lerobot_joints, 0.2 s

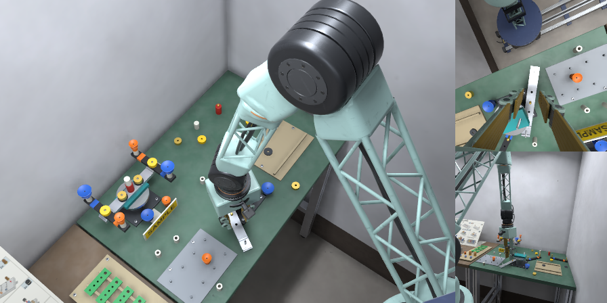R joints 0 32 133 -22 15 51, 583 -35 77, 2 -10 -100, 50 86 -7, 44. Torso joints 150. Base. Camera 240 432 1312, 34 -43 -84, -80 -60 -1
{"j1.pos": 0.3, "j2.pos": 31.8, "j3.pos": 133.2, "j4.pos": -22.0, "j5.pos": 14.9, "j6.pos": 50.8, "grip.pos": 25, "t1.pos": 150.3, "forward.pos": 0.0, "left.pos": 0.0, "turn_left.pos": 0.0}

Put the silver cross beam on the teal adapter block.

{"j1.pos": 0.5, "j2.pos": 33.8, "j3.pos": 133.7, "j4.pos": -25.3, "j5.pos": 12.3, "j6.pos": 54.0, "grip.pos": 25, "t1.pos": 150.5, "forward.pos": 0.2, "left.pos": 0.1, "turn_left.pos": 0.0}
